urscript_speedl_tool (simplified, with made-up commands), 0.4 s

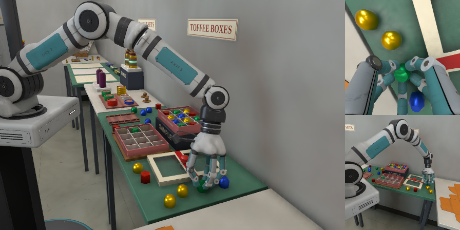R 103 444 638, -11 95 -28, 83 25 50, 28, tips 0 -23 146, 21 -7 146, 13 18 146, -13 17 146, -21 -7 146. Base. Camera 473, 1 34 94, 100 -3 0

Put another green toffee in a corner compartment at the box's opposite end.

speedl(in_tool([0.037, -0.029, -0.060, 0.00, 0.00, 0.00]), a=5)
rq_move(234)
set_thumb([0.000, 0.000, 0.000])
set_index([0.000, 0.000, 0.000])
set_middle([0.000, 0.000, 0.000])
set_ring([0.000, 0.000, 0.000])
set_little([0.000, 0.000, 0.000])
set_base([0.000, 0.000, 0.000])
